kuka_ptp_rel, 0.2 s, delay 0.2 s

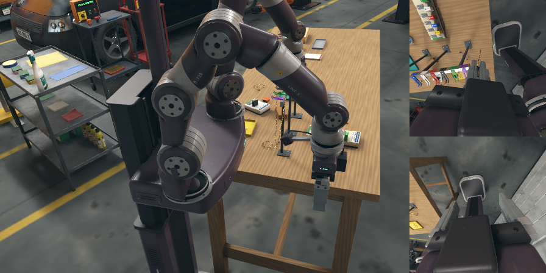R joints -8 3 24 106 0 46 8, 388 -142 352, 0 0 -100, 0 -100 0, 94. L joints 42 6 2 136 1 36 -68, 258 366 346, 2 0 -100, -43 -91 -1, 7. Torso joints 883. Base. Camera 376 -827 978, -30 77 -56, 95 31 -9

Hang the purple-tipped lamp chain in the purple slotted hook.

R: PTP_REL {A1 -0.01, A2 -0.18, A3 -0.24, A4 -0.07, A5 0.00, A6 0.49, A7 0.02}
L: PTP_REL {A1 6.71, A2 -1.16, A3 0.11, A4 1.19, A5 0.20, A6 -0.19, A7 -1.69}
L: GRIP(4.5)
SET_torso({t1 -2.7})
